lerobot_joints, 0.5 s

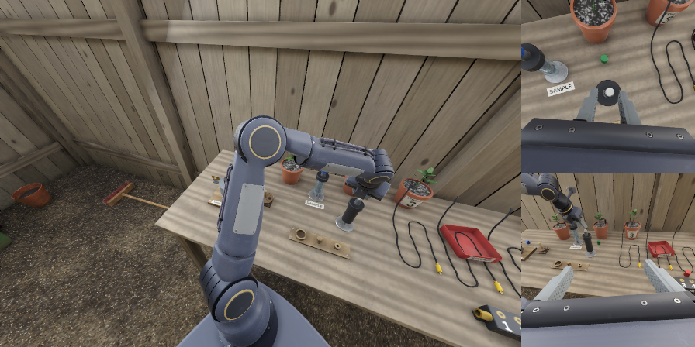R joints 45 -30 -9 125 54 79 71, 299 -285 352, 75 56 -36, 60 -80 1, 110. L joints -7 32 20 90 -53 51 -127, 580 99 212, 48 1 -88, 7 -100 3, 31. Torso joints 496. Base. Head 46 43. Camera 30 59 696, 51 53 -68, 72 -70 0
{"right_j1.pos": 45.0, "right_j2.pos": -30.3, "right_j3.pos": -8.7, "right_j4.pos": 125.4, "right_j5.pos": 54.4, "right_j6.pos": 78.8, "right_j7.pos": 71.0, "right_grip.pos": 100, "left_j1.pos": -7.4, "left_j2.pos": 31.9, "left_j3.pos": 19.8, "left_j4.pos": 89.6, "left_j5.pos": -52.9, "left_j6.pos": 51.2, "left_j7.pos": -126.6, "left_grip.pos": 28, "t1.pos": 496.4, "forward.pos": 0.0, "left.pos": 0.0, "turn_left.pos": 0.0, "pan.pos": 45.7, "tilt.pos": 42.8}

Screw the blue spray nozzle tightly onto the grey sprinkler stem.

{"right_j1.pos": 45.0, "right_j2.pos": -30.3, "right_j3.pos": -8.6, "right_j4.pos": 125.4, "right_j5.pos": 54.4, "right_j6.pos": 78.8, "right_j7.pos": 71.0, "right_grip.pos": 100, "left_j1.pos": 4.2, "left_j2.pos": 23.9, "left_j3.pos": 19.1, "left_j4.pos": 92.2, "left_j5.pos": -41.7, "left_j6.pos": 50.6, "left_j7.pos": -127.4, "left_grip.pos": 35, "t1.pos": 496.3, "forward.pos": 0.2, "left.pos": 0.1, "turn_left.pos": 0.0, "pan.pos": 45.7, "tilt.pos": 42.8}
